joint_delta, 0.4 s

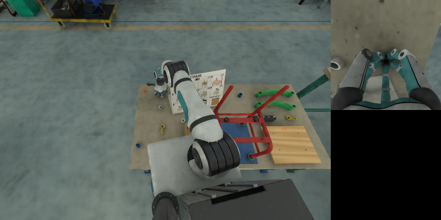R joints -6 86 56 0 38 77, 696 65 15, 0 0 -100, 31 -95 0, 22, tips 0 -18 146, 18 -5 146, 11 16 146, -12 16 146, -18 -6 146. Torso joints 806. Base. Head -12 62. Camera 7 174 1033, 46 -10 -88, -21 -98 0

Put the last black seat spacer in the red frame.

R507458532500510493485t500510495i485504492m492488492r510487492l515507491 E501500
